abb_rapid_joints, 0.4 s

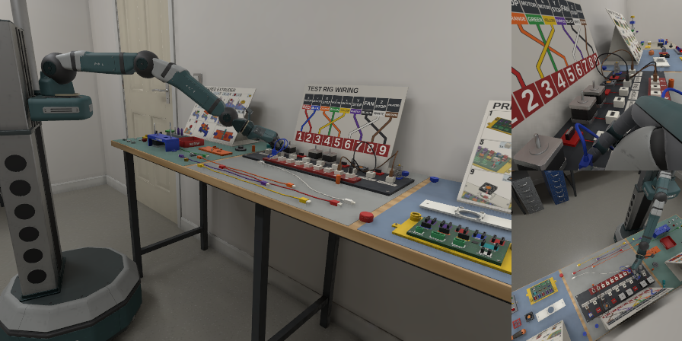R joints 30 80 47 -7 57, 813 -385 42, 71 18 -68, 31 -95 8, 1, tips 16 37 124, 16 61 126, 7 45 62. Torso joints 641. Base. Camera 174 -1449 297, 43 86 -27, 90 -44 3
MoveAbsJ [29.5,79.8,47.1,-6.9,56.8], vmax, fine, tool0;
g_MoveTo 1.1;
Set_thumb [15.8,36.8,123.7];
Set_index [16.5,60.9,125.5];
Set_middle [6.8,44.9,62.3];
Set_torso [641.4];
Set_base [0.0,0.0,0.0];

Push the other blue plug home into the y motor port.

MoveAbsJ [29.1,81.9,43.6,-4.9,56.9], vmax, fine, tool0;
g_MoveTo 0.0;
Set_thumb [16.8,65.7,109.8];
Set_index [21.4,28.9,109.5];
Set_middle [6.8,44.9,62.2];
Set_base [-0.1,0.0,0.0];
